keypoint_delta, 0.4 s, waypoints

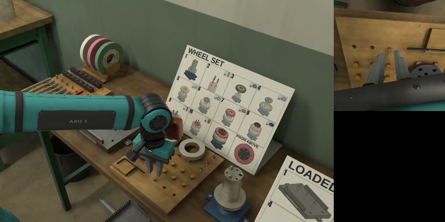R -38 758 661, 0 100 0, -90 0 44, 20. Base. Camera 1644, 0 62 78, 100 0 0

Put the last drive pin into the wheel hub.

R500529500501501500501501500 B500500500
